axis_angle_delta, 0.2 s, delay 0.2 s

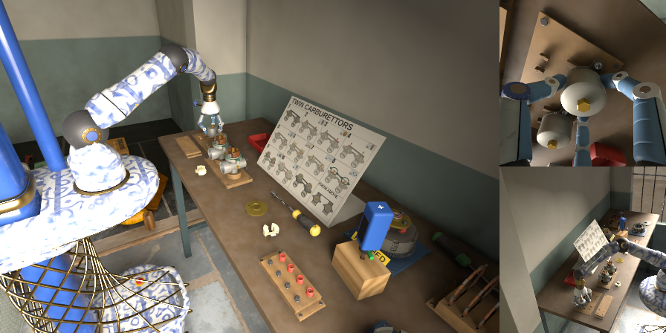R 561 303 876, 2 0 -100, 100 -3 2, 50, tips 0 -32 146, 29 17 146, -29 17 146. Base. Camera 97 -830 1410, 44 73 -52, 86 -51 2

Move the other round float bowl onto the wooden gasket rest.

position: 0.0 0.0 0.0; gripper: 11.3; thumb: 0.0 -4.1 0.4; index: 3.6 2.1 0.3; middle: -3.2 1.8 0.4
base: 0.0 0.0 0.0
